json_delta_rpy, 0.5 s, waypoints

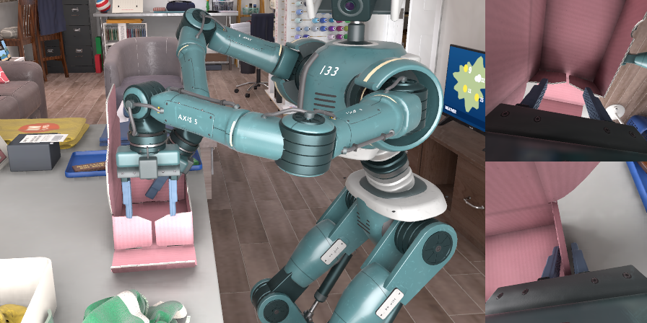R 496 -61 32, 52 -20 -83, -16 -98 13, 21. L 529 168 81, 1 -1 -100, -99 16 -1, 69. Base. Camera 649 1106 485, -29 -90 -32, -95 30 0

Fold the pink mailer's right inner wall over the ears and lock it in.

{"right": {"position": {"x": 0.0, "y": -4.8, "z": -28.9}, "rotation": {"roll": -0.7, "pitch": 0.6, "yaw": -0.4}}, "left": {"position": {"x": -0.6, "y": 3.5, "z": -14.3}, "rotation": {"roll": 0.6, "pitch": 0.6, "yaw": 0.2}}, "base": {"forward": 0.0, "left": 0.1, "turn_left": 0.0}}
